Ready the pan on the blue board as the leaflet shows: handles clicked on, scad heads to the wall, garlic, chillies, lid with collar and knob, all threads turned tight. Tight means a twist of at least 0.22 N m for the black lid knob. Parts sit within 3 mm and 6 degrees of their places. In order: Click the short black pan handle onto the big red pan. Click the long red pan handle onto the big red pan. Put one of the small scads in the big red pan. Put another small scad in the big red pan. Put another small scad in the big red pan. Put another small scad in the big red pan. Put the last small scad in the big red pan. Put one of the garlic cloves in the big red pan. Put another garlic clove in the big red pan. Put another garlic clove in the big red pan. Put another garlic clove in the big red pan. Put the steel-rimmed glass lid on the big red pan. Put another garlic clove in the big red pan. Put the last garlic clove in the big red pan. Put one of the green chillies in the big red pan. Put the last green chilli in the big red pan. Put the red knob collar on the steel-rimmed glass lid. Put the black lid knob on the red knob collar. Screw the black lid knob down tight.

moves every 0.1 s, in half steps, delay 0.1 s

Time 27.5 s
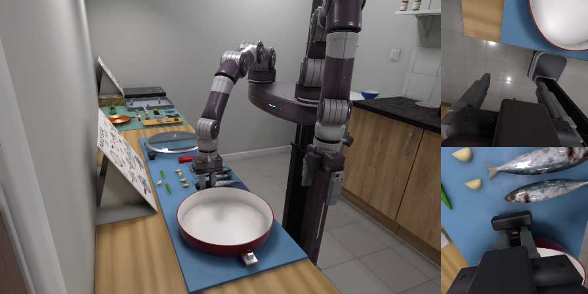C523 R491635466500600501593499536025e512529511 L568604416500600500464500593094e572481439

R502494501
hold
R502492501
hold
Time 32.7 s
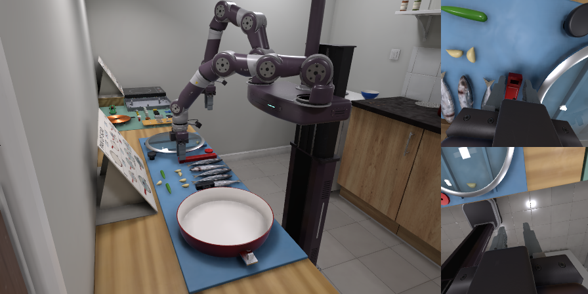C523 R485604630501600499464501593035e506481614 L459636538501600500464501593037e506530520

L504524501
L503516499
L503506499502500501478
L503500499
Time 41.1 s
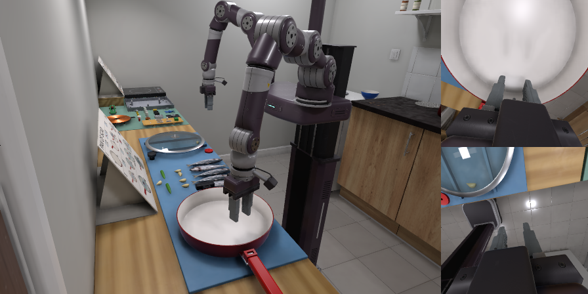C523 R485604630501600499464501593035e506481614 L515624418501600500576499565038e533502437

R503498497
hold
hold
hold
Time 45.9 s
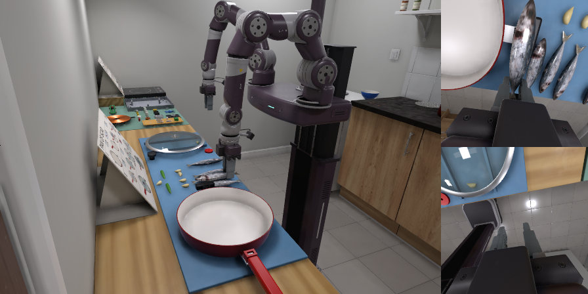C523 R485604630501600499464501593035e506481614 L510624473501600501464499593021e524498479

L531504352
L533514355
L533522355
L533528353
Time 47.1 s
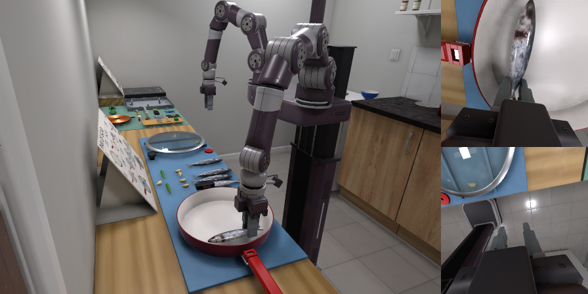C523 R485604630501600499464501593035e506481614 L522635413501600501464500593021e540514437

hold
L501504498500504500500
L499510497500506500500
L499516497499504502500
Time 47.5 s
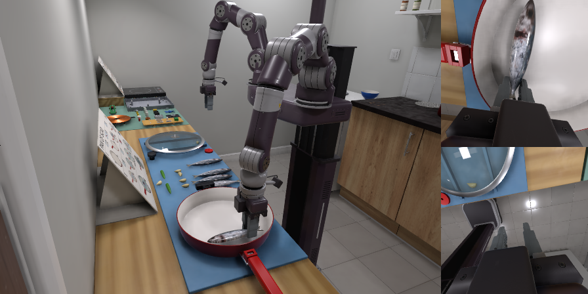C523 R485604630501600499464501593035e506481614 L522636413501600501466499594021e540515437

L500516500
L504512501
L502504501500500500510
L502502501500500500506
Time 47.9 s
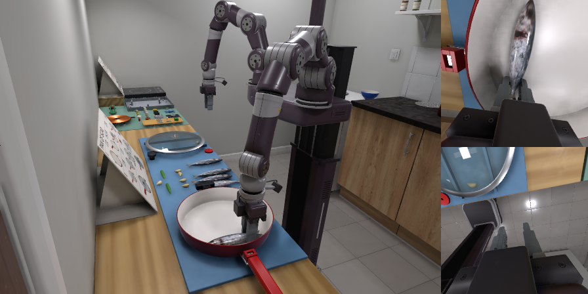C523 R485604630501600499464501593035e506481614 L521639413500600501467499594021e539518436

hold
hold
L502498501
hold
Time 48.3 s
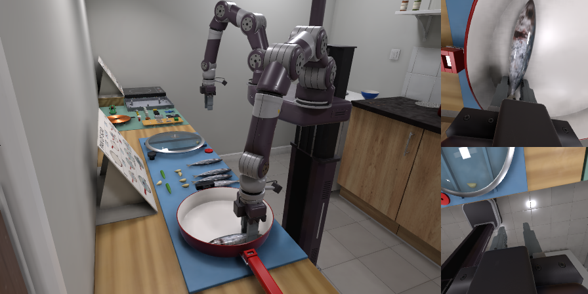C523 R485604630501600499464501593035e506481614 L521639413500600501467499594027e539518436

hold
hold
L502474501
L500450506500504500500
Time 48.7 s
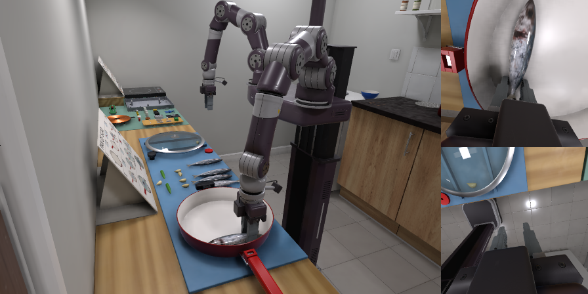C523 R485604630501600499464501593035e506481614 L521639413500600501467499594027e539518436

L491432529500522500500
L478430556500542500500
L465452589500568500500
L454480615500588500506
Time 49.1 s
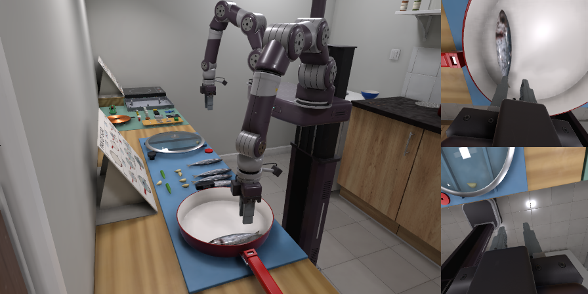C523 R486604630501600500464501593035e506481614 L518626420500600500487500599027e539506441

L450496629501598498500
L449500631503598499500
L450500633502600501500
L449500631502600501500
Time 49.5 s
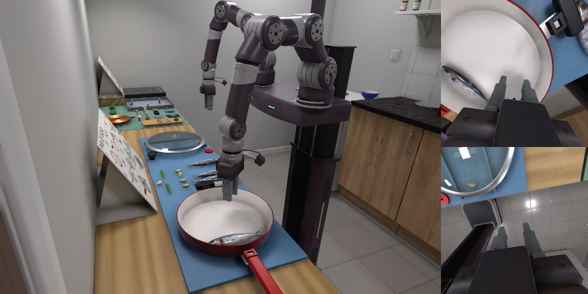C523 R485604630501600499464501593035e506481614 L508625447501600500553500585033e529502457

L451500631502600501500
L448500633502602501500
L449498631504600501500
L448500633504602501500
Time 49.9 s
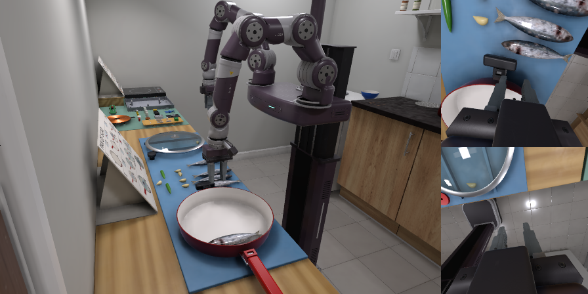C523 R485604630501600499464501593035e506481614 L497625473501600499596500529033e520501476

L450506633502600501500
L451514631502600501500
L448522633502602501500
L449528631504600499500
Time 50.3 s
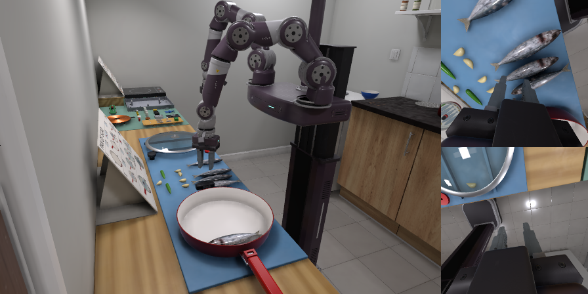C523 R485604630501600499464501593035e506481614 L486627500501600499591499459033e515504496

L452528627504596501500
L455528620504590501500
L467522588502568501500
L484514549502540501500
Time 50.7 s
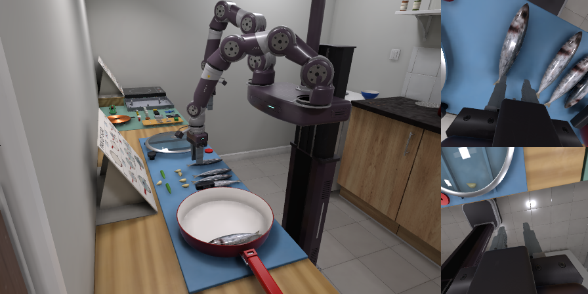C523 R485604630501600499464501593035e506481614 L476633525502600499547499412033e512515513

L493506521501518503500
hold
hold
L503498499502500501500
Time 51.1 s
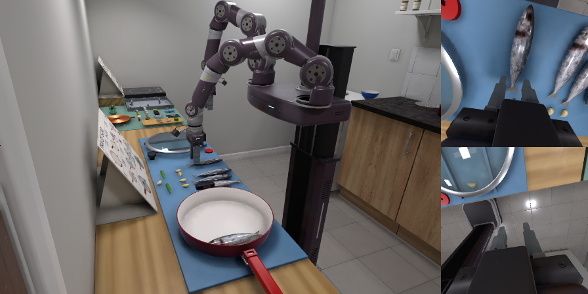C523 R485604630501600499464501593035e506481614 L475635529501600499536499407033e512519517

hold
hold
L502506501
L502516501
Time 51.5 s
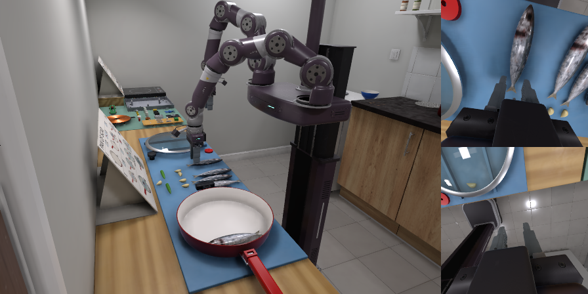C523 R485604630501600499464501593035e506481614 L475635530501600500536500407033e512519516

L502524501
L503528499
L503518499
Re499502504 L503508499500500500481e504514499
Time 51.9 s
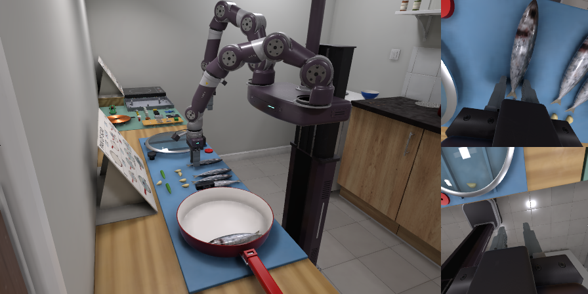C523 R485604630501600499464501593035e506481614 L475640530501600500536499407033e511523517

L503502499
hold
hold
L503498499
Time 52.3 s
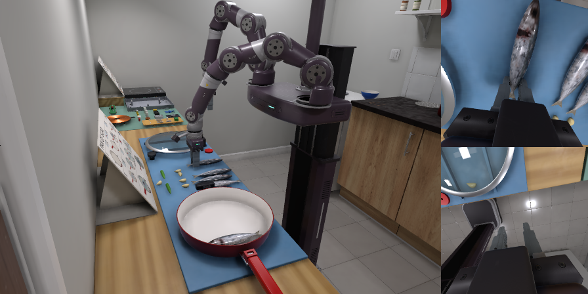C523 R485604630501600499464501593035e506481614 L475640530501600500536499407021e511525516

L503490499
L504482495499496502490
L512470475499478502500
L524462447500456500500
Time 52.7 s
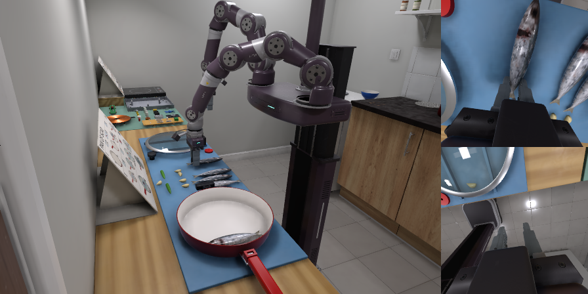C523 R485604630501600499464501593035e506481614 L475638529500600500539500408020e512523516

L536458415503432499500
L546458391501412498500
L552460380501402498500
L552460378499400497500
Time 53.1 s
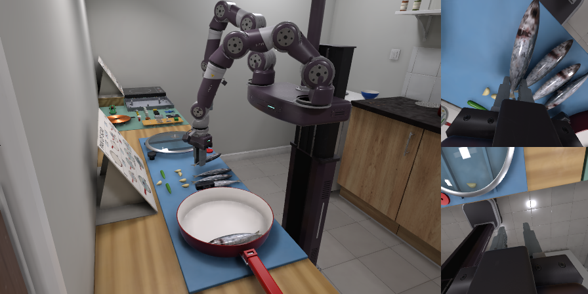C523 R485604630501600499464501593035e506481614 L482630511500600501580501440020e514512506

L552468380499402497500
L554476379499398497500
L554486379499398497500
L552494378499398497500
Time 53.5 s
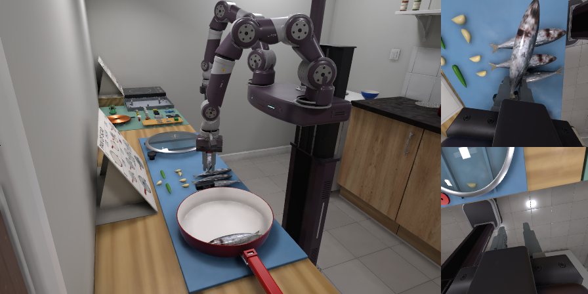C523 R485604630501600499464501593035e506481614 L492624487500600501600500507020e518502490

L553498376499398497500
L553498376498400499500
L552498378498400499500
L552500380499400497500
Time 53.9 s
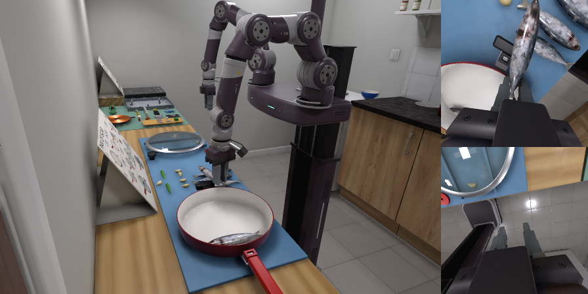C523 R485604630501600499464501593035e506481614 L502624462500600501571500571020e523500472

L552500378499398497500
L552504378498400499500
L552526380498402499500
L549550390498410499500
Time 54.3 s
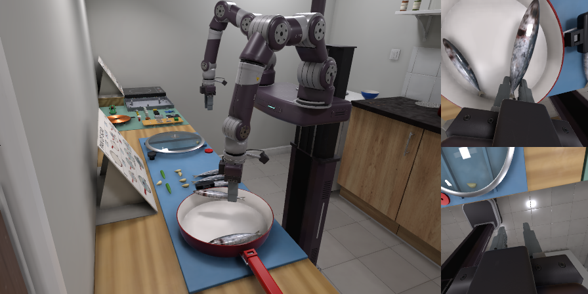C523 R485604630501600499464501593035e506481614 L512625437500600501506499600020e532502455

L535554419498434499500
L522542452498460499500
L511522478498482499500
hold
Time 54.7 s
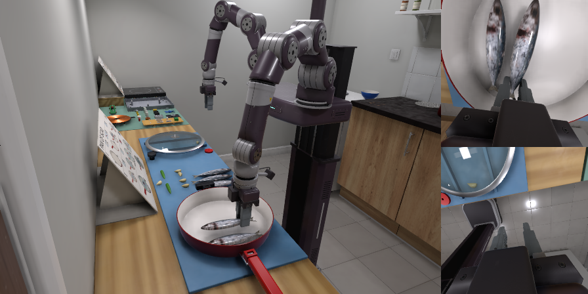C523 R485604629501600499464501593035e506481614 L518635423501600501465499594020e536512443

hold
hold
L502504501500498500500
L502512501499496502500
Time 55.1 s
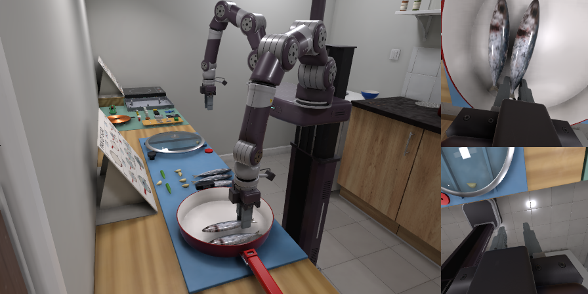C523 R485604630501600499464501593035e506481614 L518635423501600501464500593020e536513442

L502516501
L502516501
L502510501500500500500
L502506501500500500510
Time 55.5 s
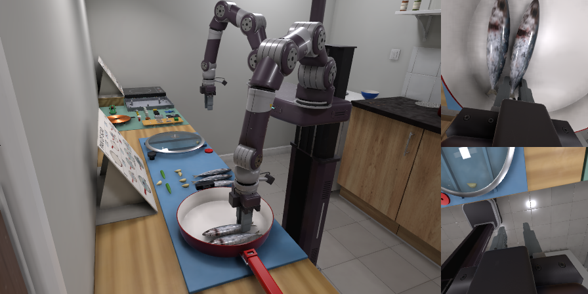C523 R485604630501600499464501593035e506481614 L518639423500600501463500593020e536516441

L500500500500500500506
hold
hold
hold
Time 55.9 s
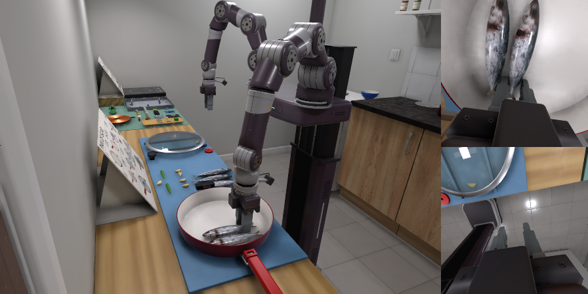C523 R485604630501600499464501593035e506481614 L518639423501600501463500593026e536517441

hold
L501476503500502500500
L499450508500508500500
L490430530500532500500
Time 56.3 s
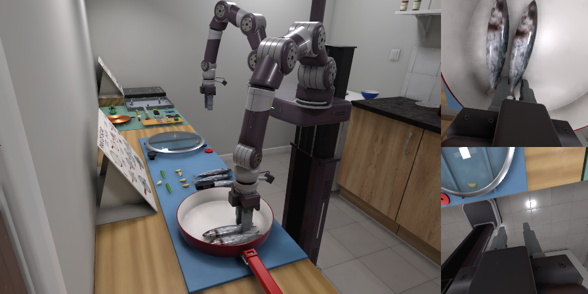C523 R485604630501600499464501593035e506481614 L518636423501600501464500593026e536515442

L480430556500560500500
L469452576500582500500
L465480588500596500506
L464498591501600498500
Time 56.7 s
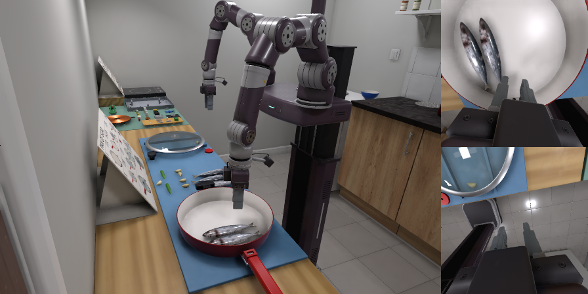C523 R486604630501600499464501593035e506481614 L513625435500600500508500600026e534503450

L464500591503600499500
L463500593502600501500
L465500594502600501500
L465500596502602501500
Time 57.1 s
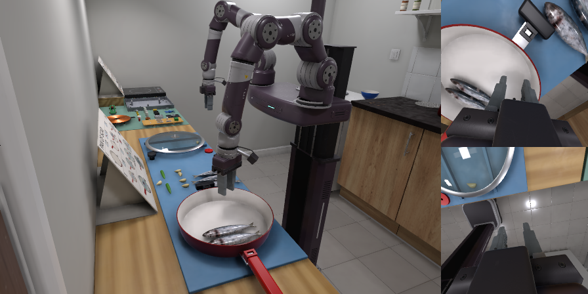C523 R485604630501600500464501593035e506481614 L505625454501600500572500570032e527501462

L463498593502602501500
L463500593502604501500
L463500593502602501500
L463506593502600501500
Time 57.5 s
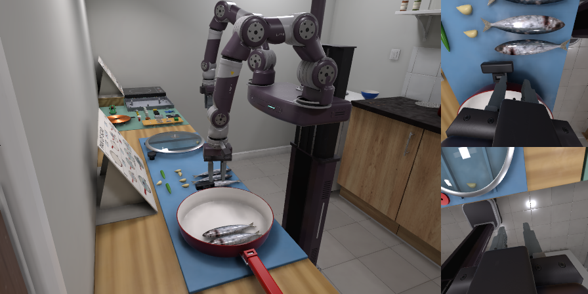C523 R485604630501600499464501593035e506481614 L497625473501600500600499504032e521501476

L463512593502600501500
L463522593502602501500
L463528593502602501500
L468530586502594501500
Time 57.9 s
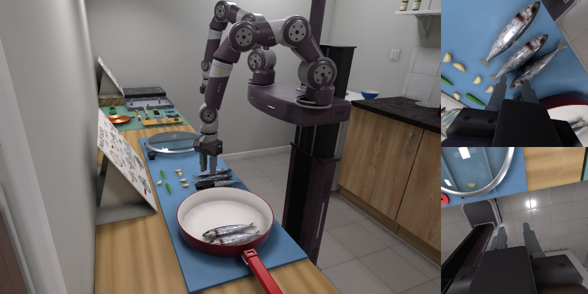C523 R485604630501600499464501593035e506481614 L489628492501600500578499437032e516505490

L471528575502584501500
L481522551502556501500
L492514525502530501500
L499506508
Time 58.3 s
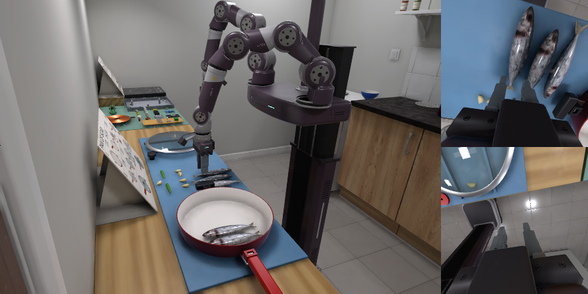C523 R485604630501600499464501593035e506481614 L484634505501600500538499408032e513512501

L502502501
hold
hold
L502508501
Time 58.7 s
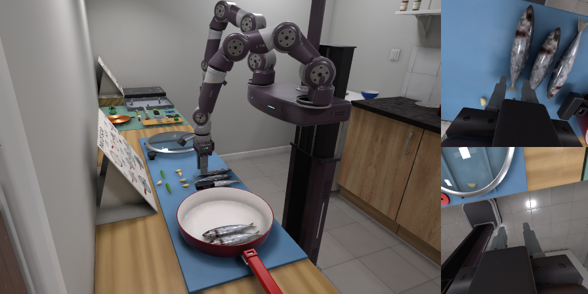C523 R485604630501600499464501593035e506481614 L484634505501600500536500407032e513513501

L502518501
L503526499
L503526499
L503518499
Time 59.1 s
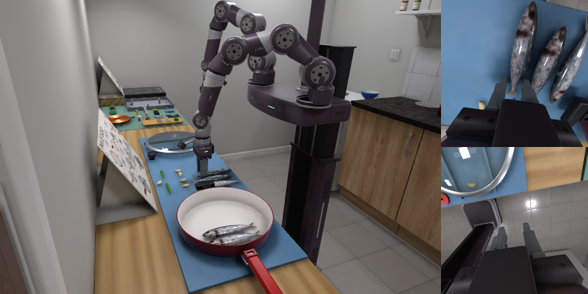C523 R485604630501600499464501593035e506481614 L484639506501600500536500407032e512516501

L503508499499500502482
hold
hold
hold
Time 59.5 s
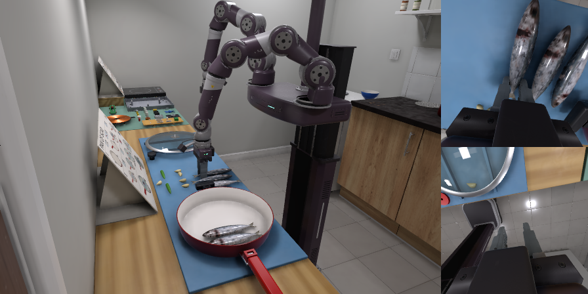C523 R485604630501600499464501593035e506481614 L484641506501600500536500407021e511519501

L503494499
L504474493500492500500
L507448484500482500490
L517424461500454500500
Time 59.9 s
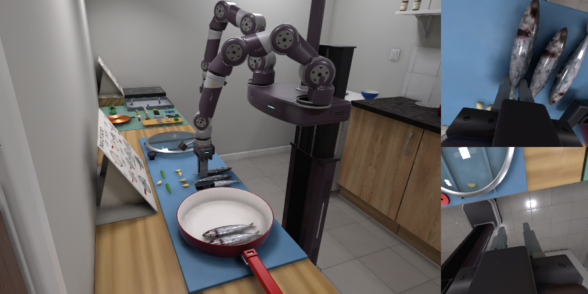C523 R485604630501600499464501593035e506481614 L484637505500600500540500408021e512517501

L529416438500426500500
L536442423501408498500
L538474416501400498500
L537496413501396498500
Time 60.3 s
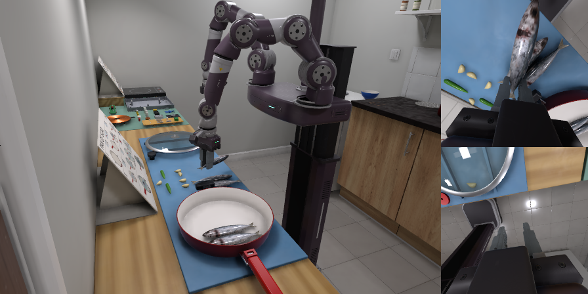C523 R486604630501600499464501593035e506481614 L489624492500600501581500441020e517503493

L536500415500398500500
L538498416498398499500
L539498414498398499500
L541500414501398498500
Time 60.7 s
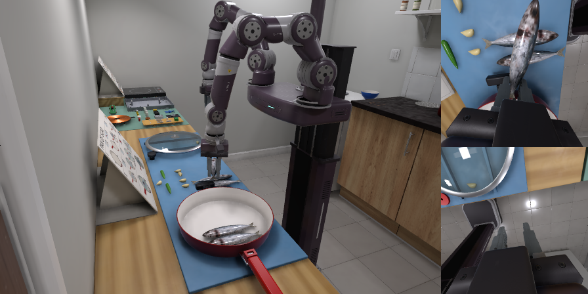C523 R485604630501600499464501593035e506481614 L496624475500600500599500511020e520501481

L538500416501398498500
L539498414498396499500
L539498414498398499500
L541500414500396500500
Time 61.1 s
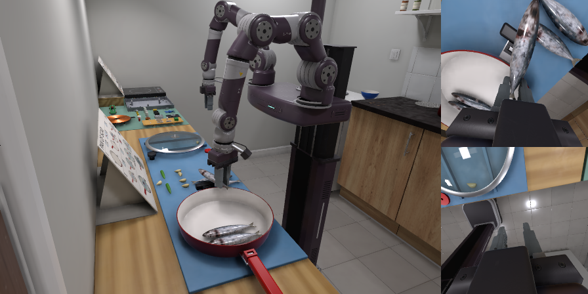C523 R485604630501600499464501593035e506481614 L504624457500600500566500575020e525500468

L538504416501398498500
L538516416501398498500
L537532418498400499500
L531542430498418499500
